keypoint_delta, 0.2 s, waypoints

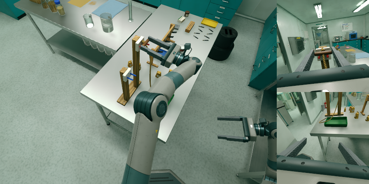R 494 867 267, -87 46 21, 36 28 89, 128. L 47 534 607, -86 -9 51, 51 0 86, 69. Base. Camera 1007, 1 86 51, 100 -1 0

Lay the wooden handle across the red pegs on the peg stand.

R500500500500500501500500501 L500501500513500523487500478 B500500500
